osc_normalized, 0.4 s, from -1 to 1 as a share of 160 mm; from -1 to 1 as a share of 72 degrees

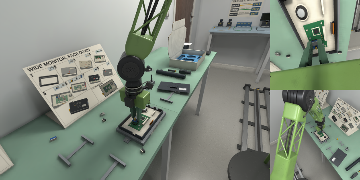R 802 -6 838, 0 0 -100, -84 55 0, 17. Base. Camera 762 425 1246, 7 -85 -52, -100 -4 -8

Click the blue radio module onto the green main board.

[-0.004, -0.001, -0.020, 0.000, 0.000, 0.000, 0.82, 0.000, 0.000, 0.000]
